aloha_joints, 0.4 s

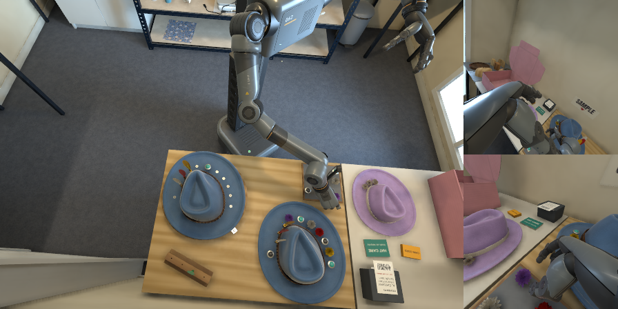R joints 35 28 -36 63 35 -40 61, 726 -191 907, 10 49 -87, 93 -36 -10, 24, tips 17 18 124, 26 75 125, 6 43 75, -13 40 67. L joints 40 73 -6 124 -101 62 -87, 499 76 1392, 21 -83 -52, -96 -27 5, 96, tips 17 13 122, 29 -106 123, 6 -107 125, -18 -107 121. Torso joints 800. Base. Camera 638 -725 1963, -30 26 -92, 59 81 4
[0.705, 1.270, -0.106, 2.166, -1.771, 1.089, -1.512, 1.00, 0.017, 0.013, 0.122, 0.029, -0.106, 0.123, 0.006, -0.107, 0.125, -0.018, -0.107, 0.121, 0.611, 0.488, -0.632, 1.093, 0.605, -0.697, 1.061, 0.26, 0.017, 0.018, 0.124, 0.026, 0.075, 0.125, 0.006, 0.043, 0.075, -0.013, 0.040, 0.067, 0.800, 0.000, 0.000, 0.000]

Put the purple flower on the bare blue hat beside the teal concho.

[0.702, 1.270, -0.104, 2.165, -1.770, 1.088, -1.514, 1.00, 0.017, 0.013, 0.122, 0.029, -0.106, 0.124, 0.006, -0.107, 0.125, -0.018, -0.107, 0.121, 0.622, 0.458, -0.640, 1.058, 0.582, -0.682, 1.075, 0.26, 0.017, 0.018, 0.124, 0.026, 0.074, 0.125, 0.006, 0.043, 0.075, -0.013, 0.040, 0.066, 0.800, 0.000, 0.000, 0.000]
